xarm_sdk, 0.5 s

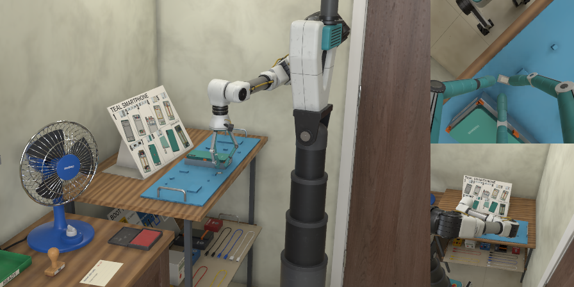R 390 -119 45, 0 -2 -100, 91 42 -1, 22, tips 0 -18 200, 15 9 200, -15 8 200. Base. Camera -507 1681 809, 43 -84 -32, -89 -46 1
arm.set_servo_cartesian([389.6, -118.9, 45.5, -179.3, 0.9, 114.6])
arm.set_gripper_position(107)
arm.move_thumb(0.0, -17.8, 199.9)
arm.move_index(15.1, 8.7, 199.7)
arm.move_middle(-14.9, 8.3, 199.8)
base.move(0.0, 0.0, 0.0)

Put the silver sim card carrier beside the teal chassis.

arm.set_servo_cartesian([389.5, -119.7, 41.8, -180.0, 0.1, 126.8])
arm.set_gripper_position(109)
arm.move_thumb(0.0, -17.7, 199.9)
arm.move_index(15.4, 8.9, 199.8)
arm.move_middle(-15.2, 8.4, 199.9)
base.move(-0.1, -0.1, 0.0)
